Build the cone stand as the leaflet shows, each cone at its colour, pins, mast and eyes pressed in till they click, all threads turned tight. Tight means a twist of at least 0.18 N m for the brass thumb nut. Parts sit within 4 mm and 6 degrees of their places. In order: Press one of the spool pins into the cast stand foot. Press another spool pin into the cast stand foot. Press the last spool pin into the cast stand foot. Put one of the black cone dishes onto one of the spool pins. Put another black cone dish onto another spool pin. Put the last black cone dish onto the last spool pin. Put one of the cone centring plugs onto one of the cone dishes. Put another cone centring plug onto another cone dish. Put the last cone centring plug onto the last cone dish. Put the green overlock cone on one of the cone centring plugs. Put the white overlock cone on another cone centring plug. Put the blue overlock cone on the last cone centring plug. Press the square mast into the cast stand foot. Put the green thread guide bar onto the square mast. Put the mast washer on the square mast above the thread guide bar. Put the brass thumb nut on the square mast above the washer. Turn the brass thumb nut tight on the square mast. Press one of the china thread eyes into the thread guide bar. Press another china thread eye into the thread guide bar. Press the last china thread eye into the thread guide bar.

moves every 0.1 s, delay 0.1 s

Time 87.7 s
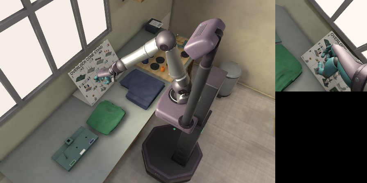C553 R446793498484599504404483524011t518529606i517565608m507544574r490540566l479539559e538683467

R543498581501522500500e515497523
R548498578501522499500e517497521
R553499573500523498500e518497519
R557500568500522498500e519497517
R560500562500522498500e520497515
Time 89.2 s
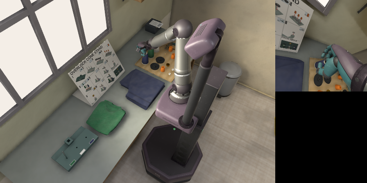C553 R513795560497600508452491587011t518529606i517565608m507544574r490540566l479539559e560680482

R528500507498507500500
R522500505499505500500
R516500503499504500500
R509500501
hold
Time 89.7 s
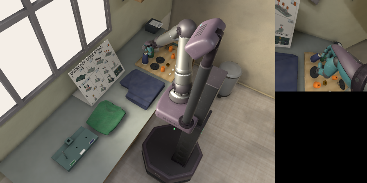C553 R521795562497600506458493591011t518529606i517565608m507544574r490540566l479539559e563680482

R502499500
hold
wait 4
R500500499
hold
R500501499
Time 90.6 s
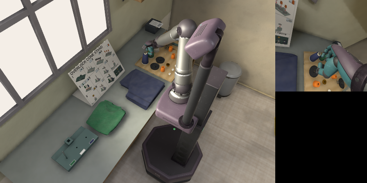C553 R522795562497600506458494591011t518529606i517565608m507544574r490540566l479539559e563680482

hold
hold
hold
B500498500
B500489500
B500474501
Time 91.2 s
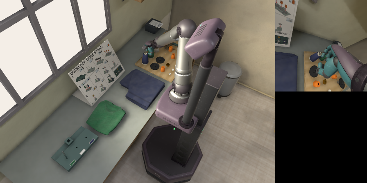C553 R522795563498600506458493591011t518529606i517565608m507544574r490540566l479539559e564680483

B500459501
R503500503 B501452501
B501455501
B500469501
B500487500
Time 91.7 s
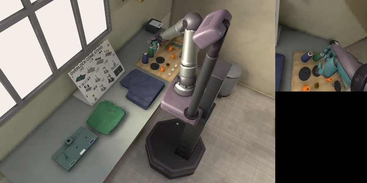C553 R533795581497600506458494591011t518529606i517565608m507544574r490540566l479539559e575680500

hold
hold
hold
hold
hold
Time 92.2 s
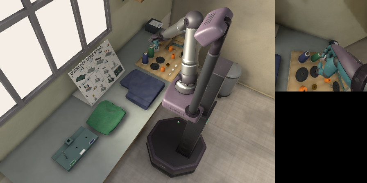C553 R533795581498600506458494591011t518529606i517565608m507544574r490540566l479539559e575680500

hold
hold
R501493500
R501486501
R504481508500501500500
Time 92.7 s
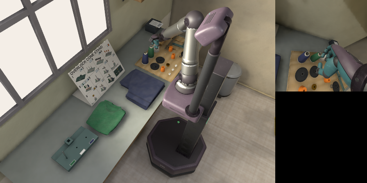C553 R533793581498600506458494591011t518529606i517565608m507544574r490540566l479539559e576680499

R507482516500502500500
R513487529500503500500
R517492541500504500500
R521498551500505500500
R524501558500506500500
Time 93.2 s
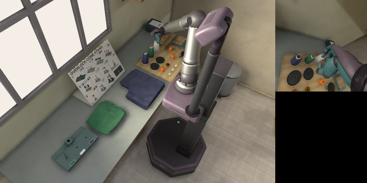C553 R539788594498600506462494592011t518529606i517565608m507544574r490540566l479539559e580681505

R525504560500507500500
R526505561501508500500
R525506561501509500500
R525506561501509500500
R525506560501509500500
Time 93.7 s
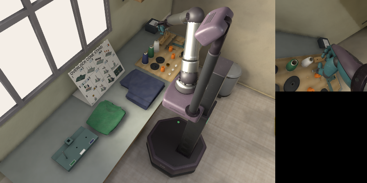C553 R549791621499600506473494596011t518529606i517565608m507544574r490540566l479539559e581689523

R525506560501508500500
R525508560501508500500
R524511559501508500500
R523516556501508500500
R521521550501507500500
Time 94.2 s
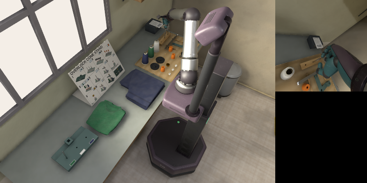C553 R560796649499600506486494599011t518529606i517565608m507544574r490540566l479539559e581702541

R517526539501505500500
R512528527501503500500
R507524515501502500500
R503518506
R501510501
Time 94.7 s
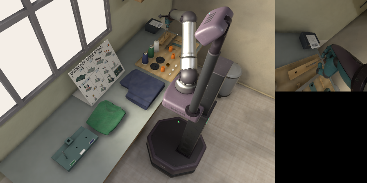C553 R564806659500600506490494599011t518529606i517565608m507544574r490540566l479539559e581714551

R500504499
hold
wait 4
R500498498
hold
hold
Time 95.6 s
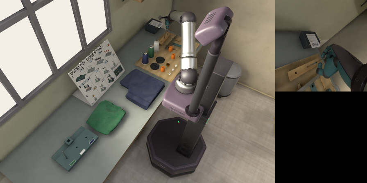C553 R564807659500600507490493599011t518529606i517565608m507544574r490540566l479539559e580715551

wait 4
R500506498500501500500
R500514497
R500525497
R500530498
R500527498
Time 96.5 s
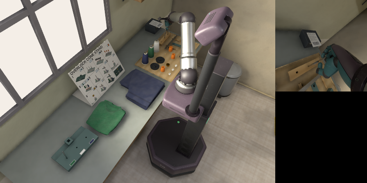C553 R564813659500600506491494599011t518529606i517565608m507544574r490540566l479539559e579718553

R500521498
R500511498
hold
hold
hold
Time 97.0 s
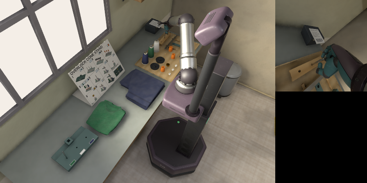C553 R564820658500600506491494599011t518529606i517565608m507544574r490540566l479539559e579720555

Rt500505500i501495500
hold
Ri501495500
Ri500495500
Rt500501500i500495500
Rt500502500i500495500
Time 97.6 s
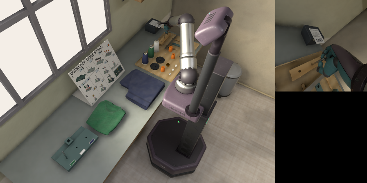C553 R564820658500600506491494599001t518534606i518557608m507544574r490540566l479539559e579720555

Rt500503500i501495500
Rt500501500i500497500
Rt500501498i500498498
Rt501504497i501496496m500500497r500500497l500501498
R501498499t501506497i501494496l501500497
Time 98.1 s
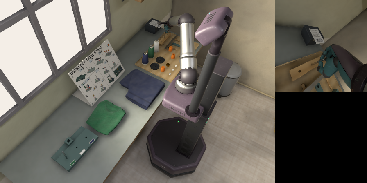C553 R564820658500600506491494599000t518535606i519554607m507544572r490540564l479539558e579720555

R501491499i501495497m500500497r500500497l501500497
R500482499t500507497i501494497m500500497r500500497l501500497
R500469498500499500500m500500497r500500497
R499458496500498500500m500500497r500500497l500500498
R495449490500497500500m500500497r500500497l500500498
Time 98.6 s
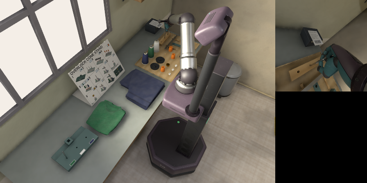C553 R564812658500600507490493599000t517536606i519554607m507544568r490540560l479539555e580716552

R489445481500495500500e508467475
R482447469500494500500i501493497m500500497r500501498l500501498
R477453458500492500500
R472463450499491500500
R468471445499491500500t501507497m500501498r499501499l500501499
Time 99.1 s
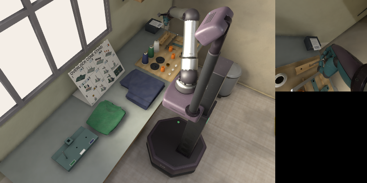C553 R556791645499600507481493598000t517536606i519554608m507544564r491540558l479540552e582700538

R466479442499491500500
R465484441500490500500
R465489440500490500500r500501499l500501499
R465492439499489500500
R465495439499489500500
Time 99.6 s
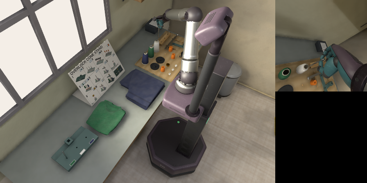C553 R540784618498600506466493594000t517536606i519554608m507545563r490542556l478542551e580688521

R465497439499488500500r500502499
R465499440500488500500
R465500440500488501500
R465501439499487501500
R465502439499487500500
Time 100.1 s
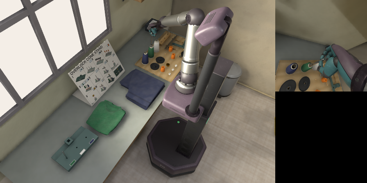C553 R526784595497600506451493587000t517536606i519554608m507545563r490543555l478542551e579682507

R465502440499487500500
R465502440500487500500
R465501440500486500500
R465502440500486500500
R465501440499486500500
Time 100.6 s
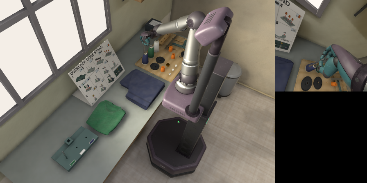C553 R511785569496600506435493575000t517536606i519554608m507545563r490543555l478542551e578679496

R465502440499486500500
R465502440499485500500
R465502440500485501500
R465502440499485501500
R465502440499486501500
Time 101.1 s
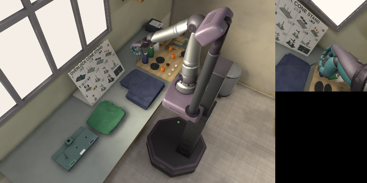C553 R496786543495600504420493560000t517536606i519554608m507545563r490543555l478542551e577678488

R464502440499485500500
R464502440500485500500
R465502440500485500500
R465502440500486501500
R465502440499486501500
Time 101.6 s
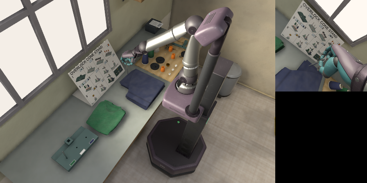C553 R480787517495600503409494541000t517536606i519554608m507545563r490543555l478542551e572678486

R465502440499486501500e480503503
R465502441499485500500e478504503
R466501441500485500500e475505502
R466501440500485500500e472506499
R466501440500486501500e470506499
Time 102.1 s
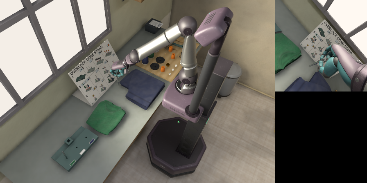C553 R464787492494600502402494520000t517536606i519554608m507545563r490543555l478542551e562680487

R466501441500486501500e468508498
R466501441499487501500
R466501441499487500500
R466501441499487500500
R466501441500487500500t502506497
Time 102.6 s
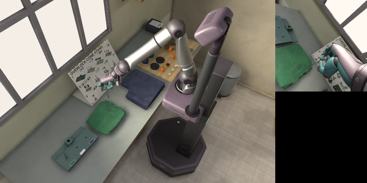C553 R447789463494600500400494498000t517536606i519554608m507545563r490543555l478542551e548684486

R466501441500487501500
R466501440500488501500
R466501440500488501500
R466500441500488501500
R466501441499489501500
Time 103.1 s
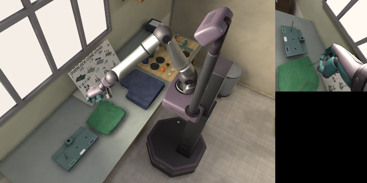C553 R432790437494600499402494480000t518536606i519554608m507545563r490543555l478542551e531693482

R466501441499489501500e459533489
R466503441499490500500e459537486
R466506442500490500500e459542482
R467510443500491501500e461545476
R468516443500491501500
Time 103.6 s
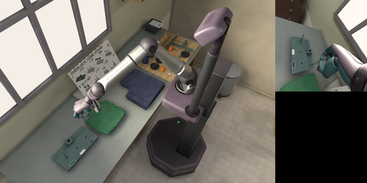C553 R417793412495600498406494466000t518536606i519554608m507545563r490543555l478542551e513709476

R469521446499492501500
R473529453499493501500
R479534462499494501500
R487534475500495501500
R493530485500496501500
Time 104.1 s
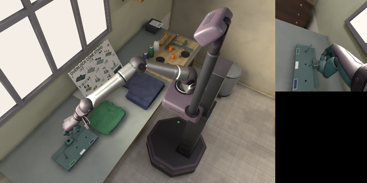C553 R407804395495600497410494457000t518536606i519554608m507545563r490543555l478542551e502731464

R497522494
R500514498
R501507500
hold
hold
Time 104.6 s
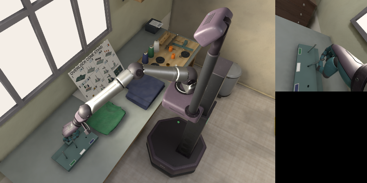C553 R406811393494600497411494455000t518536606i519554608m507545563r490543555l478542551e500736462

hold
hold
hold
R502498502
R503498502
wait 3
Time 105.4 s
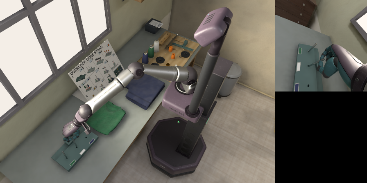C553 R406811394494600497411494455000t518536606i519554608m507545563r490543555l478542551e500735462

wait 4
R501501500500500501500
R501502500500500502500
R502504499
R502504499501500502500
R502505500
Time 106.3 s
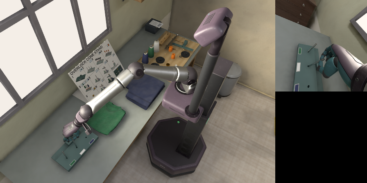C553 R406812393493600497411492455000t518536606i519554608m507545563r490543555l478542551e500735462

R502505500
R502504500
R502504500
R502504500i501493495
R501505500
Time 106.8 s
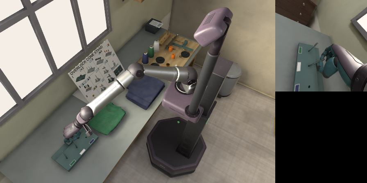C553 R406815393492600498411492455000t518536606i519554608m507545563r490543555l478542551e500736461

R501505500
R501505501
R502505501
R502505501
R502504500
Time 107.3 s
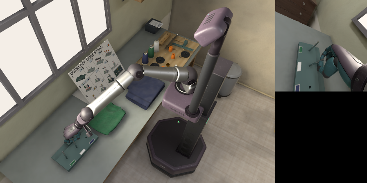C553 R406817393492600498411492455000t518535606i519554607m507545563r490543555l478542551e500737460

R502498500t500506498
hold
hold
hold
hold
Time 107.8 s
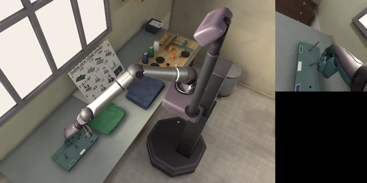C553 R406817393492600498411492455000t518535606i519554608m507545563r490543555l478542551e500737460

hold
R501498500t501511494i502489493m500500501r500499501l500500501
R501500500499500501500t502519489i504483487
R502502500t503522486i505481484
R502504500i504480484
R502506501t503522486m500500499
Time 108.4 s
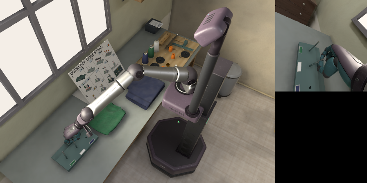C553 R406817393491600497411491455000t518536606i519554608m507545564r490542556l478542551e500736460

R501507500r500501499
R502506500
R502507501
R503508501
R503510501
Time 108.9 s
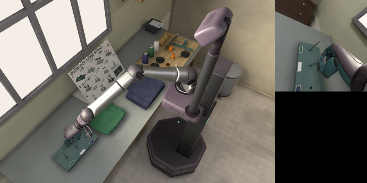C553 R406818393491600497411491455000t518536606i519554608m507545563r490543556l478542551e500737460

R503510501
R503510501
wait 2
R502505501501500500500
R502503500
R502502500
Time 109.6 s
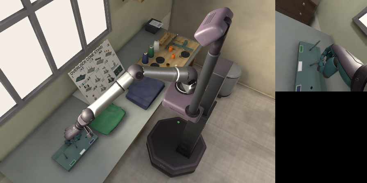C553 R406820393491600497411490455000t518536606i519554608m507545563r490543556l478542551e500738460

hold
R502502501
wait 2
Rt502513493i503488492
R502501501t500501499i500498499
Rt500498500i500502500
R502499501t500495501i500504500
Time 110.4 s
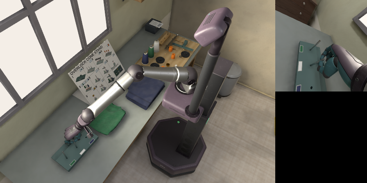C553 R406820393491600498411491455000t518535606i519554608m507545563r490543556l478542551e500738460

R502491501t500491502i499511500m500499502r500499502l500499501
R502482502t500492502i499511500m500499506r500498504l501498504
R506472508500502500500t500498500i499507500r500497505l501498505
R511467515500503500500i499502500m499500506r500499506
R519467529500504500500t500502499i500499500m499500506l500500503
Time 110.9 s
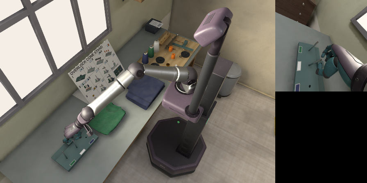C553 R407813395491600498410491457012t518528607i518566608m507544569r490540561l478540556e502731462

R526472541500505500500r500501503l500500502
R532481553500507500500r500500502l500500502
R535488557500508500500m500500501
R537494560500508499500r500499501
R537497560500508499500m500500501r500499501l501500501e530462517
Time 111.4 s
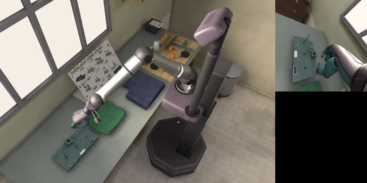C553 R420805416490600498407490466011t518529607i518565608m506544574r490541565l478540559e514709470

R537499561500509499500
R537499560500509499500
R538499560500510499500
R538499560500510499500
R537499560500511500500
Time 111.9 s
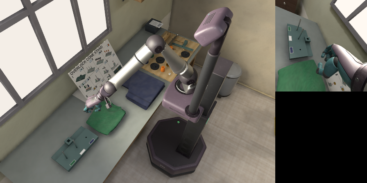C553 R435804442491600499403491479011t518529607i518565608m506543574r490540566l479540559e528695473

R537499560500511500500
R537499560500512500500
R537499560500512499500
R537499560501512499500
R537499560501512499500
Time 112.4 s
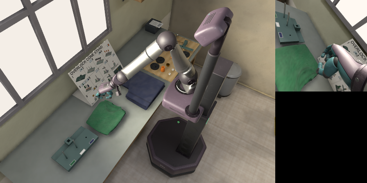C553 R451804468491600500400491496011t518529607i518565608m506543574r490540566l479540559e540688470

R538499560500512500500
R537499560500513500500e516492504
R537499561500513500500e514493506
R537499560500513499500e513494509
R537499561500513499500
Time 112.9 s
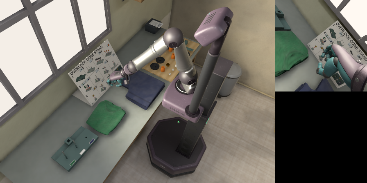C553 R466804494491600502402491515011t518529607i518565608m506543574r490540566l479540559e547684472

R537499560500513499500
R537499560500514500500
R537499560500514500500
R537499560500514500500
R537499561500514499500
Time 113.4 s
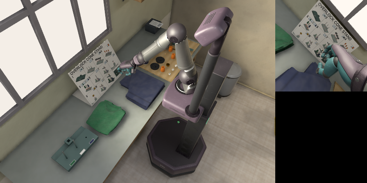C553 R483804523492600503407492537011t518529607i518565608m506543574r490540566l479540559e551683479

R537499561500514500500e501500517
R537499560500514500500e499501516
R537499560500514500500e496502517
R537499560500514500500e496503519
R537499561500513499500e494504521
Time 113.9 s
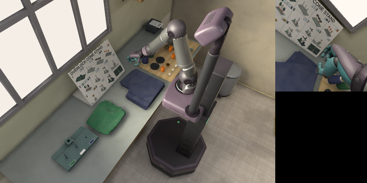C553 R498803549493600504417492555011t518529607i518565608m506543574r490540566l479540559e551683487

R537499560500513499500
R537499560500513500500
R537498560500514500500
R537499560500514500500
R537499560500513500500
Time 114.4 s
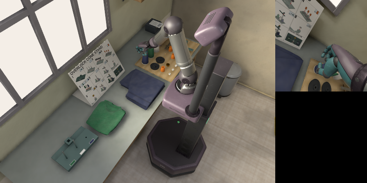C553 R514803575495600505429493570011t518529607i518565608m506543574r490540566l479540559e547686498

R537499560501513500500
R537498560501512500500e488515531
R537498560501512500500e488517532
R537499559500512500500
R537499559500512500500
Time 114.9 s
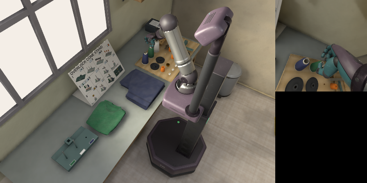C553 R529803601496600506443493582011t518529607i518565608m506543574r490540566l479540559e543693512

R537499560500512500500
R537498560500512500500
R536499560500511500500
R536499559501510500500
R536499559501510500500
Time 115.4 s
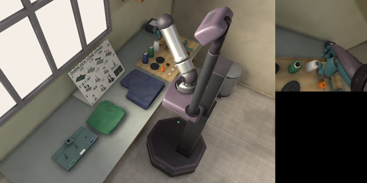C553 R543803625497600506456494590011t518529607i518565608m506543574r490540566l479540559e541704528

R537499559501510500500
R537498559500510500500
R537499559500509500500
R536499559501508500500
R535501557501508500500
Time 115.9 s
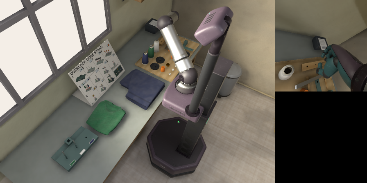C553 R559803651498600505469494595011t518529607i518565608m506543574r490540566l479540559e545719546

R534503555501507500500
R529507547501506500500
R524511538501505500500
R515513525
R509512514501502500500
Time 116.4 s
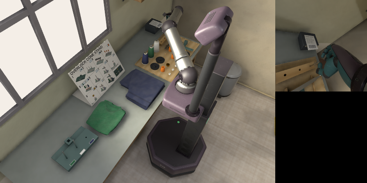C553 R571807670499600505477494597011t518529607i518565608m506543574r490540566l479540559e556737559

R504508505
R501503501
hold
hold
hold
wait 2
